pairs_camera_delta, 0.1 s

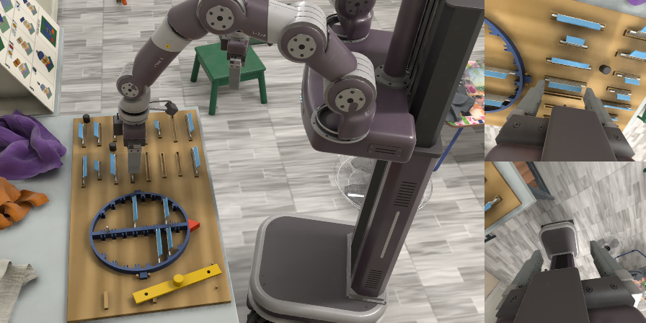R -14 -243 1626, -5 70 71, 14 -70 70, 94. L -263 -15 1426, -14 71 69, -18 -70 69, 78. Base. Camera 1072, 5 -70 -71

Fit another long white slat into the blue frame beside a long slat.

R: position x=+0 y=+0 z=+0 rotation rx=+0.0 ry=+0.0 rz=+0.0 | L: position x=-1 y=+10 z=+10 rotation rx=-0.2 ry=-0.2 rz=+0.2 | base forward=+0 left=+0 turn_left=+0.0
